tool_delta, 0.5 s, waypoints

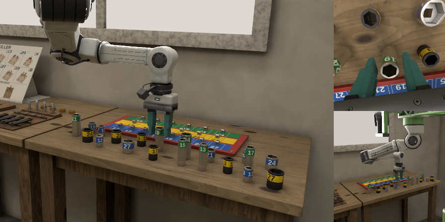R -10 303 973, 0 100 0, -91 0 42, 43. Base. Camera 356, 1 24 97, 100 -4 0

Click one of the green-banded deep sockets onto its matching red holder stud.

R500500509500500500460 B500500500
